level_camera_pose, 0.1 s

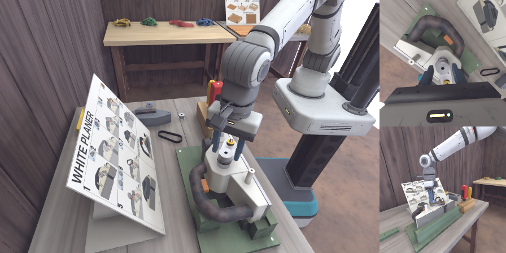R 108 365 359, 0 100 0, -88 0 47, 46. Base. Camera 537, 3 63 78, 100 -4 0
R527591340500600500412500547046 B500500500

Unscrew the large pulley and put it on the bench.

R527593340500600500412500547046
